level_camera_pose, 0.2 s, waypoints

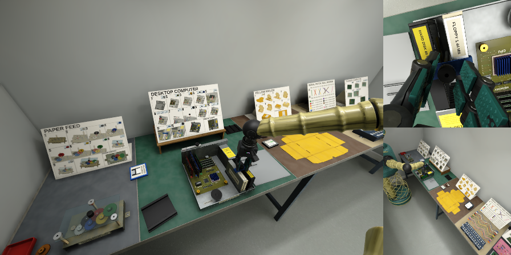R 263 587 493, 0 100 0, -99 0 15, 32. Base. Head -10 35. Camera 726, 0 57 82, 100 0 0
R566647373500600500401500515032 B500500500 E500500

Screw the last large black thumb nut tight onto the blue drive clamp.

R566647373500600500403500475032 E501500
